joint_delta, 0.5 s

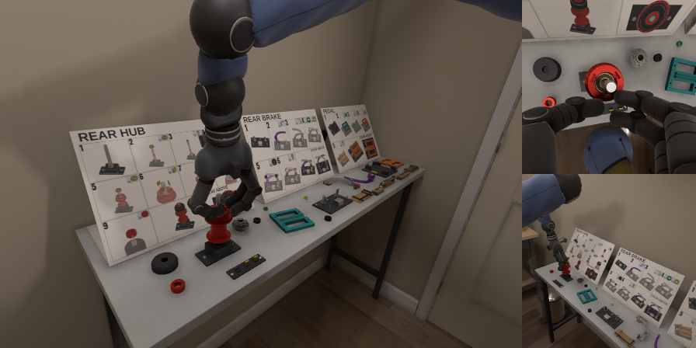R joints 120 31 -129 103 -74 10 -83, 794 -276 126, 7 -23 -97, -53 -83 16, 9, tips 0 -17 159, 15 15 161, -15 12 159. Torso joints 675. Base. Camera 548 162 421, 34 -86 -38, -92 -39 7

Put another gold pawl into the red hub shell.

R462514490572528433585501t500501500i500501500m500503501 B500500500
